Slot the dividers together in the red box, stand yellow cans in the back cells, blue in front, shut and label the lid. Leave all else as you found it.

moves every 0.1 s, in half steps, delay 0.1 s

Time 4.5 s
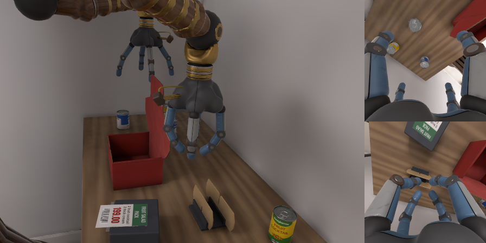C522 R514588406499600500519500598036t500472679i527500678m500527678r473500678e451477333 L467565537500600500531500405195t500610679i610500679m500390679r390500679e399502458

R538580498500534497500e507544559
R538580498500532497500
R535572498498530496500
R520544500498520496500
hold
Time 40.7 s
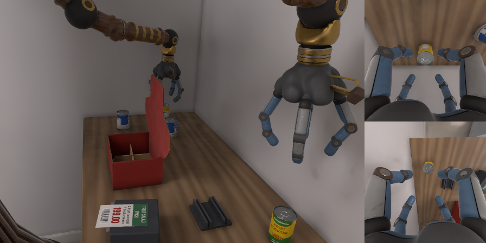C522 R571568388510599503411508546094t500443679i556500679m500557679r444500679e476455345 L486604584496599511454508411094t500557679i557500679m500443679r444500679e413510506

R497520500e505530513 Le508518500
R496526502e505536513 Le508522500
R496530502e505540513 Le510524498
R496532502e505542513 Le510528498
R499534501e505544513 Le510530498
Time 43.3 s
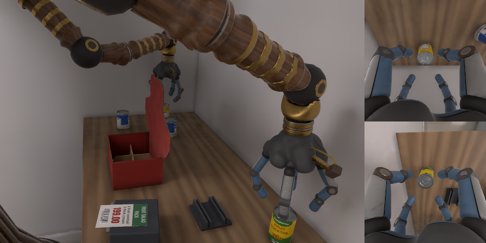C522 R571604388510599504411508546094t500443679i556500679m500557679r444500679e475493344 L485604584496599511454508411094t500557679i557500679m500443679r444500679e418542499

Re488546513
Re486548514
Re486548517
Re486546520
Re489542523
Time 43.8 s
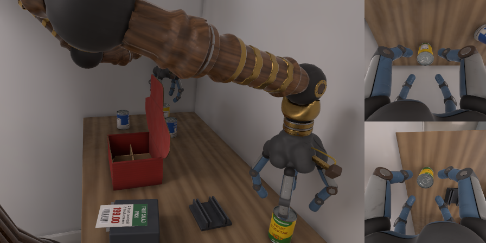C522 R571604388510599504411507546094t500443679i556500679m500557679r444500679e471505344 L485604584496599511454508411094t500557679i557500679m500443679r444500679e418542499

Re489542526
Re488542527
Re489538529
Re491536530
Re492534534
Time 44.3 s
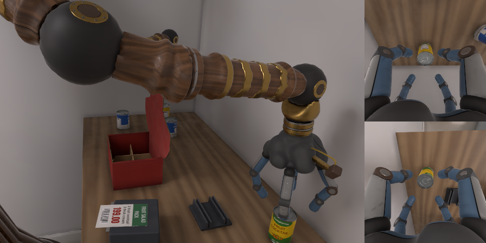C522 R571604388510599504411507546094t500443679i556500679m500557679r444500679e466516348 L485604584496599511454508411094t500557679i557500679m500443679r444500679e418542499

Re494532536
Re494528536
Re494526536
Re495524537
Re497522538
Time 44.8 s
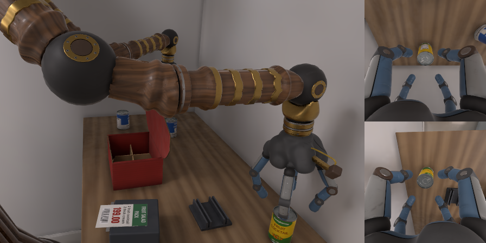C522 R571604388510599504411507546094t500443679i556500679m500557679r444500679e463526355 L486604584496599511454508411094t500557679i557500679m500443679r444500679e418542499

Re498518540
Re498516540
Re499514538
Re499514538
Re501512540
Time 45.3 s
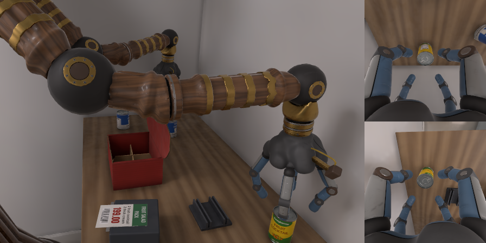C522 R571604388510599504411507546094t500443679i556500679m500557679r444500679e460533364 L486604584496599511454508411094t500557679i557500679m500443679r444500679e418542499

Re501508540
Re502506538
Re504504540
Re504504540
Re504502540
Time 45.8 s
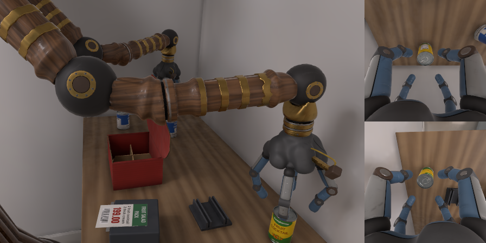C522 R571604388510599504411507546094t500443679i556500679m500557679r444500679e459538373 L485604584496599511454508411094t500557679i557500679m500443679r444500679e418542499

Re505500538
Re507496537
Re506496531
R496498502
hold
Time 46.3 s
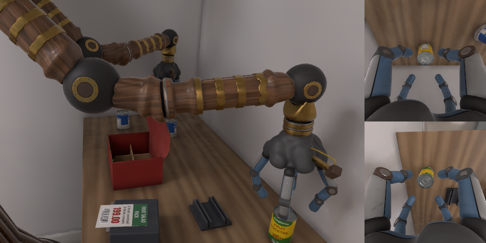C522 R571604388510599504411508546094t500443679i556500679m500557679r444500679e458540382 L486604584496599511454508411094t500557679i557500679m500443679r444500679e418542498

hold
hold
R494522503 L497526500
R492546506 L497550500
R490550504 L497554497499500499500
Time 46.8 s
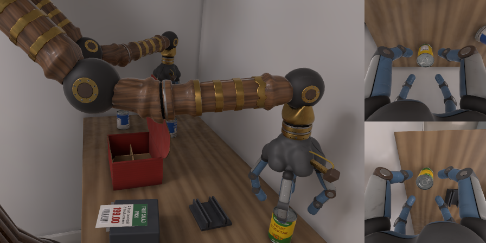C522 R570608388510599503411507546094t500443679i556500679m500557679r444500679e458540383 L486608584496599511454508411094t500557679i557500679m500443679r444500679e418543499

R489538500 L500544492
R482526496 L501530484
R479516493 L501516482
R484506496 L500508489
hold
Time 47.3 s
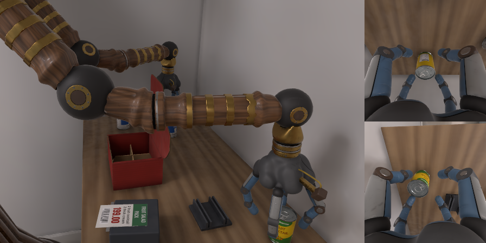C522 R567617387510599504411508546094t500443679i556500679m500557679r444500679e454544383 L486617580497599511454508411094t500557679i557500679m500443679r444500679e415546498

hold
hold
L497498500
hold
hold
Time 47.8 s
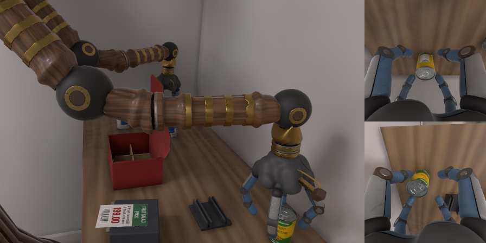C522 R567617388510599503411508546094t500443679i556500679m500557679r444500679e454544383 L487617580497599511454508411094t500557679i557500679m500443679r444500679e415546499

L497498500
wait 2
Rt500505500i495500500m500495500r506500500 Lt500495500i495500500m500505500r505500500
hold
Rt500505500m500495500 L497498500r505500500
Rt500505500i495500500m500495500r506500500 Lt500495500i495500500m500505500r505500500
Rt500505500i496500500m500495500r506500500 Li496500500m500504500r505500500
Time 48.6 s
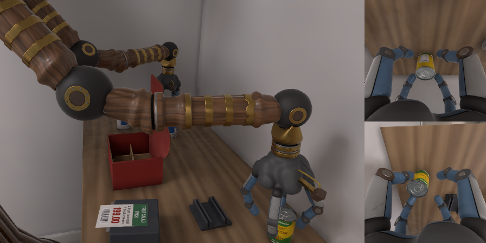C522 R567617388510599503411508546084t500448679i552500679m500552679r449500679e454544383 L487617580497599511454508411085t500552679i552500679m500448679r448500679e415545498

Rt500505500i496500500m500495500r506500500 Lt500496500i496500500m500504500r505500500
Rt500499500i496500500m500495500r500500499 Lt500496500i496500500m500501500r500499500
Rt500499500i496500500m500495500 Lt500496500i496500500m500499500r499500500
Ri496500500m500495500 Lt500496500i496500500
Ri496500500m500495500 Lt500496500i496500500
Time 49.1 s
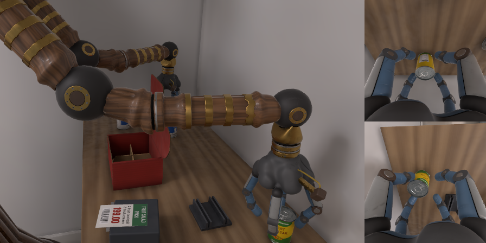C522 R567617388510599503411508546075t500450679i546500679m500545679r451501679e454544383 L487617580497599511454508411076t500545679i546500679m500450679r450500679e415545498

Ri496500500m500495500 Lt500496500i496500500
Ri496500500m500495500 Lt500496500i496500500
Ri496500500m500495500r500499500 Lt500496500i496500500
Ri496500500m500495500 Lt500496500i496500500
Ri496500500m500495500 Lt500496500i496500500
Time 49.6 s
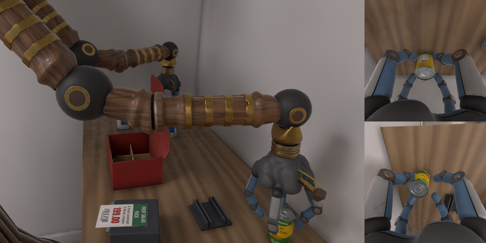C522 R567617388510599503411508546068t500450679i540500679m500538679r450500679e454544383 L487617580497599511454508411070t500539679i540500679m500449679r450500679e415545498

Ri496500500m500495500 Lt500496500i496500500
Ri496500500m500495500 Lt500496500i496500500
Ri496500500m500495500 Lt500496500i496500500
Ri496500500m500495500 Lt500496500i496500500
Ri496500500m500495500 Lt500496500i496500500
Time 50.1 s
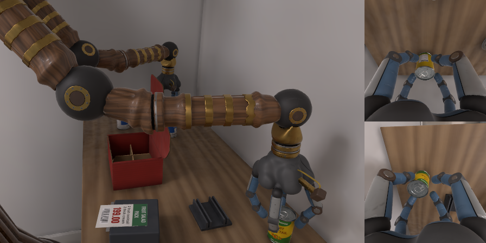C522 R567617388510599503411508546061t500450679i535500679m500531679r450500679e454544383 L487617580497599511454508411064t500533679i535500679m500449679r450500679e415545498

Ri495500500m500495500 Lt500496500i496500500
Ri495500500m500495500 Lt500496500i495500500
Ri495500500m500494500 Lt500496500i495500500
Ri495500500m500494500 Lt500496500i495500500
Ri495500500m500494500 Lt500496500i495500500
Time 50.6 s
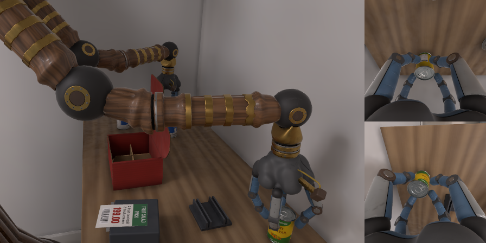C522 R567617388510599503411508546053t500450679i528500679m500523679r450500679e454544383 L487617580497599511454508411059t500527679i529500679m500449679r450500679e415545498

Ri495500500m500499500 Lt500496500i495500500
Ri495500500m500500499 Lt500496500i495500500
Ri495500500 Lt500496500i495500500
Ri495500500 Lt500495500i495500500
Ri495500500 Lt500495500i495500500
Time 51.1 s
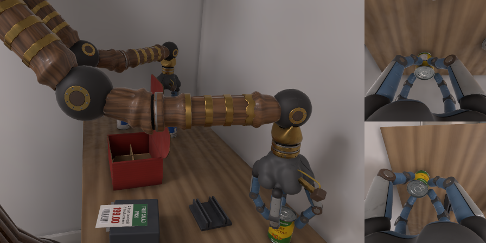C522 R567617388510599503411508546052t500450679i522500679m500521679r450500679e454544383 L487617580497599511454508411053t500522679i523500679m500449679r450500679e415545498

Ri497500500 Lt500500499i498500499m500501500r502500500
Rt500505498i494500496m500493497r507500498 Lt500497498i494500496m500508498r508500498
Rt500510497i488500492m500487493r514500496 Lt500495496i490500494m500514496r513500496
Rt500513496i483500490m500482491r520500494 Lm500511497r511500497
Rm499485492 Lt500494497i490499495m499511497r511499497
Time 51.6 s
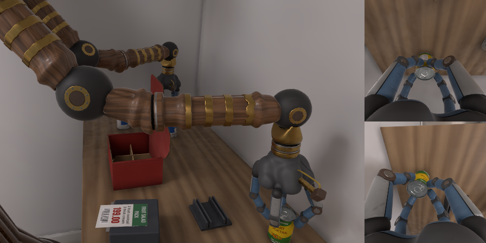C522 R567617388510599503411508546047t500453678i518500678m500519678r450500678e454544383 L487617580497599511454508411048t500518678i518501678m501451678r453501678e415545498

Ri485499492m498487493 Lt500493497i489499494m499513497r513499496
Rm497488493 Lt500492496i487499493m499515496r515499495
Lt500491495i486499492m499516495r517499494
hold
Lm498517495
Lt500493496
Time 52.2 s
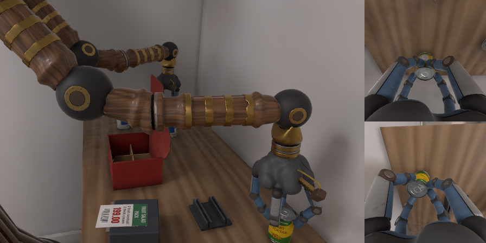C522 R567617388510599503411508546044t500454678i517501677m502517677r451500678e454544383 L487617580497599511454508411045t500516677i516501677m501452678r453501678e415546498

R496494502 L497494500
R496484502i486498492m496488493e507482504 L497486500e507480504
R497470500e507466504 L497472500e507464504
R497458500e509454503 L496460502e507456504
R496448502e507454501 L496450502i488498493e507454504
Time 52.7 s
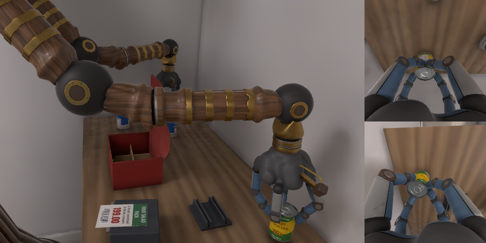C522 R567613388510599503411508546044t500454678i517500677m501517677r451500678e454541383 L487613580497599510454508411045t500516677i516501677m501452678r453501678e415542498

R496444502t500511496m495488494r519500494e507454501 L497446500e507454504
R496452502e507454501 L499452501e506454506
R497458500e507454501 L499458501e506456508
R497460500e509454503 L497462500e504458507
R497458503i487497492m495488493e507454501 L496462502e506456506
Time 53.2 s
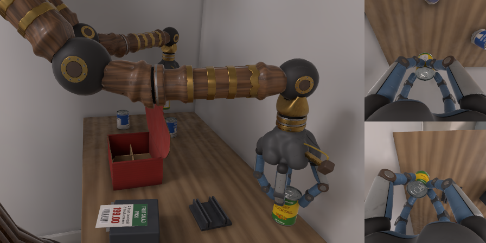C522 R567601387511599503412508546044t500454678i517501677m501517677r450500678e454531383 L487600580497599510454508411045t500516677i516501677m501452678r453501678e415531498

R497460503e507454501 L496462502e506456506
R497458500e507454501 L497460500e506456506
R496456502e507454501 L497460500e506456506
R496458502i487497493m494489494r520500494e507454501 L497460500i488497493m497517494r517497494e504456507
R496460502e509454503 L496460502e504456507
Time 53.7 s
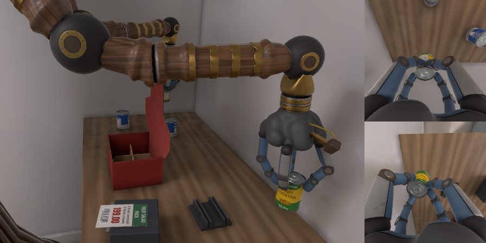C522 R567590388510599503411508546044t500454678i517500677m501517677r450499678e454520383 L487590580497599510454508411045t500516677i516501677m501452678r453501678e415521498

R497458500e509454503 L496460502e506456506
R497458500e509454503 L496462502e507456507
R496462502e507454501 L497464500e506456508
R496472502e507454501 L497472500e504458510
R496484502i488496493m494489494r520500493e509468503 L496486502e504472507
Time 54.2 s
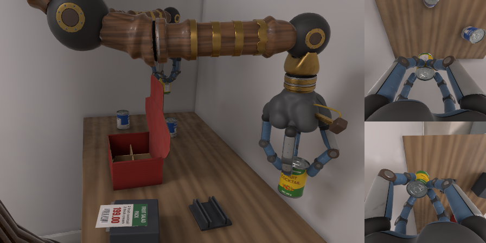C522 R567580387510599503411508546044t500454678i516500677m501517677r450499679e454507383 L487580580497599510454508411045t500516677i516501677m500452678r453501678e415508498

L496496502
Li489497494
R499494501500500497500
hold
R494494500
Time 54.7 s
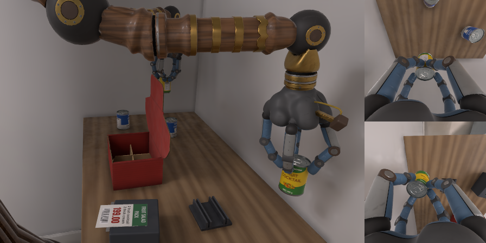C522 R567580388511599503412508546044t500454678i517500677m501517677r450499678e454507383 L487580580497599510454508411045t500516677i516500677m500452678r453501678e415508498

Rt500512496i489496494m493490494 B494500500
B483500500
B474500500
B475500500
B486500500
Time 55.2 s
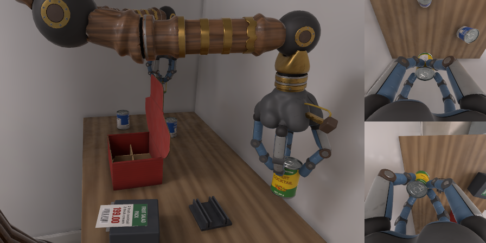C522 R558580385511599503412508546044t500454678i517500677m501517677r450499678e444508380 L478579577497599510454508411045t500516677i516500677m500452678r453501678e406508495

Lt500494497m497518494r518496494
hold
hold
hold
hold
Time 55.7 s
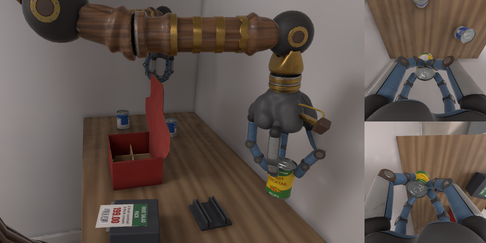C522 R559581385511599503411508546044t500454678i517500677m500517677r450499678e445506380 L479581578496599510454507411045t500516677i516500677m500452678r453501678e406507495

Ri490495495m493490495 Li490497495m497519493
hold
hold
hold
R459500514
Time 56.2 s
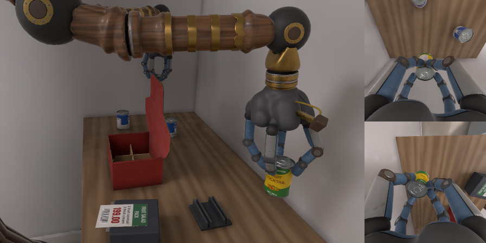C522 R557579384511599503412509546044t500454678i517500678m501517677r450499678e444507380 L477579577497599511454508411045t500516677i517500677m500452678r453501678e406507495

R411498523 L499498501
R389496527500500497500
R389492527501500496500
R389496527
R393498528
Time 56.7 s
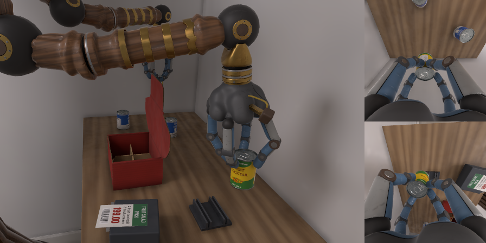C522 R534579390514599504412511546044t500454678i517500678m501517677r450499678e423523382 L477579577497599510454508411045t500516677i517500677m500452678r453501678e405508495

R397500529501500501500
R397502529
R393500528500500500500
R390498528501500499500
R390496528
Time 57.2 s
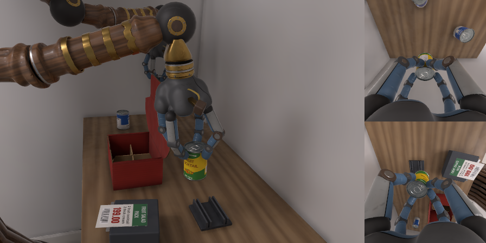C522 R503580399515599505412512546044t500454678i517500678m501517677r450499678e390535386 L477579577497599510454508411045t500516677i517500677m500452678r453501678e406507495

R393498528500500500500
R403500535500500500500 L497498500
R415504546i491495495m492491495r521501493 Lt500495497i491497495r519495493
R439510566501500499500
R461516584
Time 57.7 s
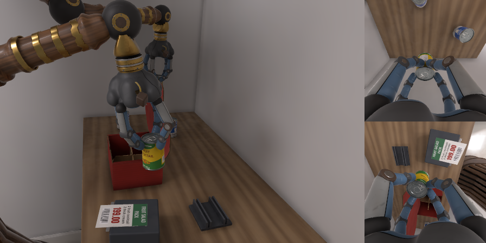C522 R479581411517598505412513546044t500454678i517500678m501518677r450500678e367537389 L477579577497599510454508411045t500517677i517501677m501452678r453501678e406507495

R473518595 Lr518495493
R478520601501498499500 Lm496518493
R480520602 Lr517495494
R478518601
R477518600501500499500
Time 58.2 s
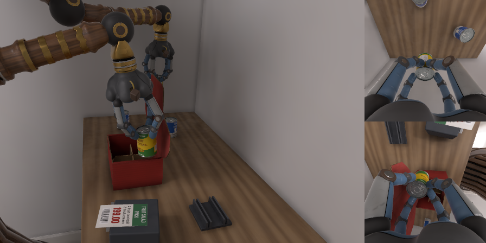C522 R473587439517598505412513546044t500454678i517500678m500517677r450500678e368537391 L477579577497599510454508411045t500517677i517501677m501452678r454501678e406507495

R480518594503500497500t500513496r522500492
R487510560i493495496m495491495r522497492
R493502519
Ri493496496r520496493
R498496496 Lt500495498
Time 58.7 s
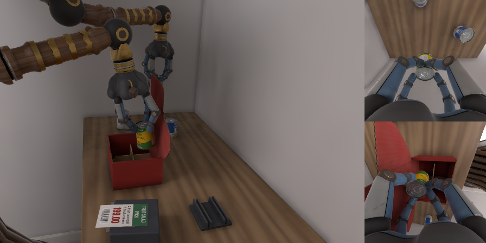C522 R471590452518598506412514546044t500454678i516499677m499517677r452502678e371537392 L477580577497599510454508411045t500517677i517501677m501452678r454501678e406507495

hold
Rt500512495r520495493
R499498499
R500498497
R498498496i493497497m496492496r520494493
Li491497496
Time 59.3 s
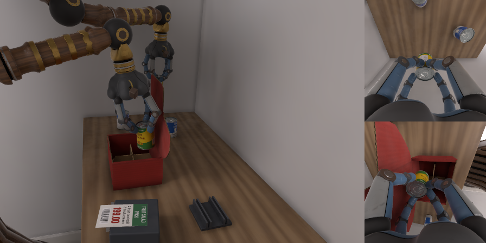C522 R471590452518598506412514546044t500453678i516499677m499517677r452502678e371537392 L477580577497599510454508411045t500517677i517501677m501452678r454501678e406507495

hold
Lr518495494
R499508499500500497500 Li491497495m495519493
R496528499
R493544499
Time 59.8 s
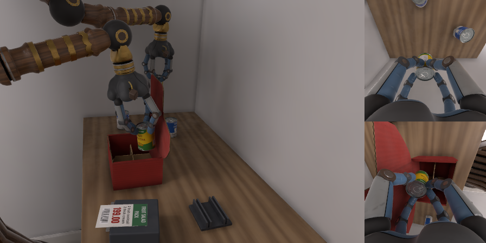C522 R471592452519598506412514546044t500453678i516500678m499517677r452501678e370537392 L477579577497599510454508411045t500517677i517501677m501452678r454501678e406507495

R496550499i493498496m497492496r519493493 Lr517495494
R499552499
R499552499
R499550499
R499546499500500503500
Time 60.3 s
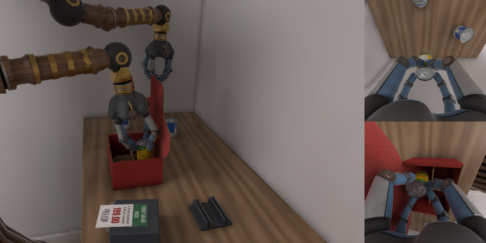C522 R471608452519598506412514546044t500453678i516500678m499517677r451501678e369537391 L477579577497599510454508411045t500517677i517501677m500452678r453501678e406507495

R501538501497500506500
R503528503497500509500
R503516503497500509500 Lm495518494
R500504500
hold
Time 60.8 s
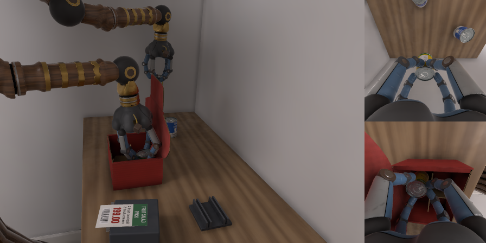C522 R472616452512599503412509546044t500453678i516500678m499517677r451501678e375537392 L477580577497599510454508411045t500517677i517501677m500452678r453501678e406507495

hold
hold
R499498499t500490502i503500500m500503500r495500500
Rt500488502r496500500
Rt500487502i503500500 Li492497496
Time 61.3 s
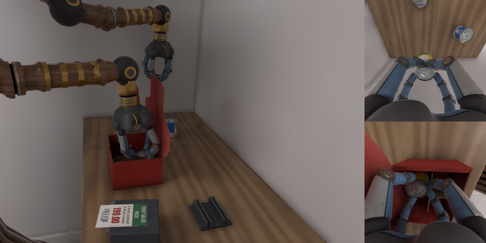C522 R471616452512599504412510546048t500449679i517499677m499517677r450501678e375537392 L477579577497599510454508411045t500517677i517501677m500452678r453501678e406507495

Rt500495501i503500500m500503500r495500500
Rt500504499i503500500m500503500r497500500
Rt500510498r499500500 Lr518495494
Rt500507499i501500501m501502501
Rt500502500i499500501r500500501
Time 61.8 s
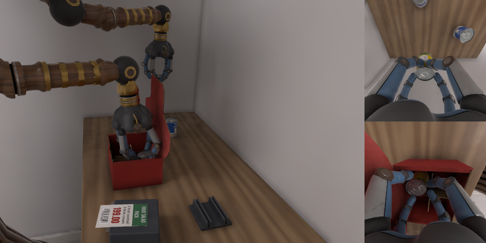C522 R471616452513599504412510546054t500449679i521499677m499522677r446501678e375537392 L477579577497599510454508411045t500517677i517501677m500452678r453501678e406507495

Rm501500501
hold
Ri499501501
Ri500501501
R499494499 L496496493500502500500
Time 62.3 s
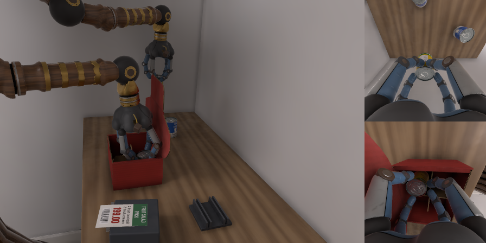C522 R471616452513599504412510546055t500448679i519499679m500522678r445501679e375537392 L477579577497599510454508411045t500517677i517501677m500452678r453501678e406507495

R498470493i502501501 L483496459501516499500
R500446483i501500500 L471498423503530500500
R498444456501500499500m500500501r500499500 L464496407504536498500
R498458429 L464496405501538499500
R501474409501500496500 L464498407500538500500
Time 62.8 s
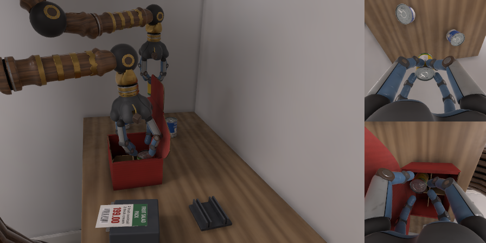C522 R471606445513599504412510546055t500448679i520500679m500522679r445500679e372537392 L471579561501599513436510424045t500517677i517501677m500452678r453501678e393516486

R505484397 L467500410501536501500e424536472
R505488394500500497500 L467500410501536501500e422534481
R505488397501500496500 L467500410500536500500e419534495
R502488397501500496500 L465500409500536500500e418532508
R502484394 L465498409500538500500e418530519
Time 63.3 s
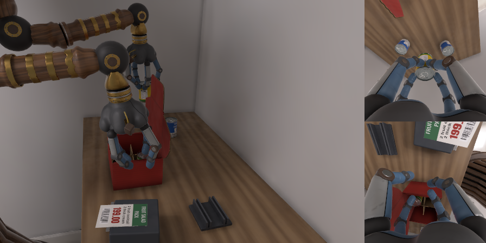C522 R473601414517598507412512546055t500448679i520500679m500522679r445500679e358537389 L462579533507599514412512454045t500517677i517501677m500452678r453501678e364530481

R502484394498502496500 L464498410500538500500e423526531
R503488404500502494500 L464500410500536500500
R500492442500500497500 L465500409500536500500
R498496482 L467500410500538500500r517494494
L473502413500538500500r518494494
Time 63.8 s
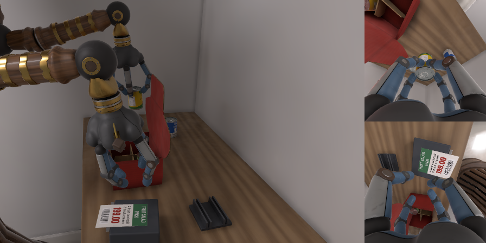C522 R474598395520598507412514546055t500448679i520500679m500522679r445500679e356536389 L454579511512598513402514485045t500517677i517501677m500452678r453501678e346535492

L482506414500536500500i492496496
L502514416500536500500
L521520417500538500500
L535524417500538500500
L542524418501536499500
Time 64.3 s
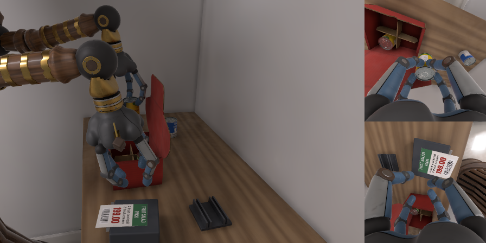C522 R474598395520598507413515546055t500448679i520500679m500522679r445500679e356536389 L455583487516598510403514521045t500517677i517500678m500452678r453500678e342536496

L543526423501536499500e528488433
L539524430500534497500e525488439
L523512456500522497500
hold
hold
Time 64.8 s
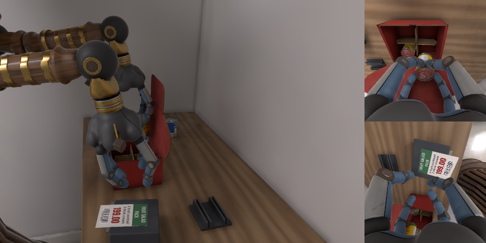C522 R474598394520598507413514546055t500448679i520500679m500522679r445500679e356536389 L465589470518598506413513547045t500517677i517500678m500452678r453500678e349533480

hold
L496498502
hold
Rt500506500i505500500m500504500r506500500 L497510500
Rt500512500r511500500 L496530502
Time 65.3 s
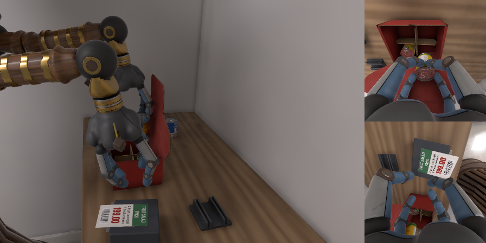C522 R474598395520598507413515546054t500449679i521500679m500522679r446500679e356536389 L465590470519598506413514546045t500517677i517500678m500452678r453500678e349534481

Rt500512500i505500500r512500500 L496544504500500497500
Rt500513500r512500500 L497550503
Rt500513500r512500500 L496552502
Rt500513500r512500500 L496554502t499496498
Rt500506500r513500500 L499552501500500500500t499496498
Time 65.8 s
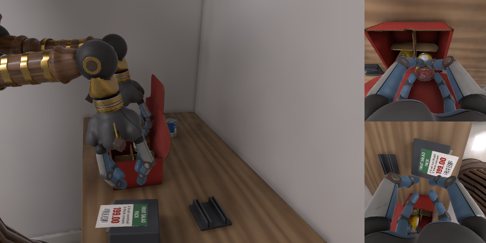C522 R474598395520598507413515546039t500467679i526500679m500526679r462500679e356536389 L464603470519598506413515546045t500517677i517500678m500452678r453500678e348534484

Rt500502500m500499500r504500500 L500548500499500504500
Rt500504498i495500497m500494497r505500497 L503540500497500506500
Rt500503500i500499500m500500499r503500500 L504528501497500509500
Rt500503498i496500498m500496498r506500498 L501516501497500509500e526488470
Rt500505497i492500496m500492496r511500496
